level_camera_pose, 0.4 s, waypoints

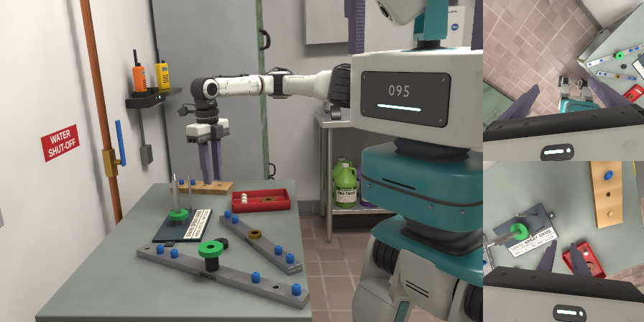R -107 358 1105, 1 100 0, 63 0 77, 34. L 197 4 477, 0 100 1, -73 -1 69, 128. Base. Camera 459, -2 27 96, 100 6 0
R473590526501600500563500577034 L549501369500600501427499569128 B500500500

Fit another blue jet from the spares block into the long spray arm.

R463589548500600500564500577034
